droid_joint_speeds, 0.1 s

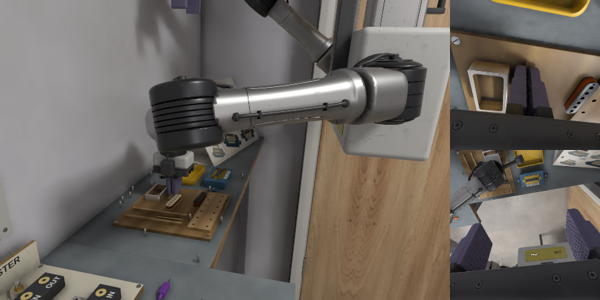R joints 129 4 -94 63 -55 106 -118, 500 30 487, 0 0 -100, 0 -100 0, 94. L joints 86 36 -104 104 82 -74 -22, 500 146 24, 0 0 -100, -100 3 0, 3. Torso joints 310. Base. Camera 211 849 381, 20 -93 -31, -97 -22 3

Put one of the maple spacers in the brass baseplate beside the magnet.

[0.00, 0.00, 0.00, -0.01, 0.00, 0.00, 0.00, 0.00, 0.20, 0.03, 0.13, 0.17, 0.18, -0.20, 0.07, 0.95, 0.001, 0.000, 0.000, 0.00]
